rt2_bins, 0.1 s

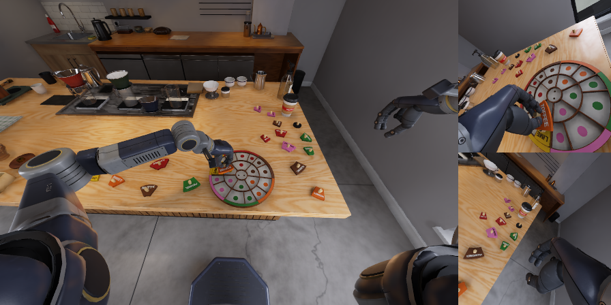R 484 -463 1221, 0 0 -100, 100 0 0, 20, tips 15 29 124, 24 64 125, 6 64 125, -10 40 66, -21 39 60. L 479 36 1027, 0 0 -100, -60 80 0, 5, tips 15 -37 125, 24 -56 126, 6 -58 125, -10 -41 65, -22 -39 58. Base. Camera 111 2 1531, 65 2 -76, 3 -100 0

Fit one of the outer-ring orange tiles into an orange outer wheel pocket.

0 128 128 128 128 128 128 202 128 128 128 128 128 128 128 128 128 128 128 128 128 128 128 123 110 128 129 128 146 252 128 128 128 128 128 128 128 128 128 128 128 128 128 128 128 128 128 128
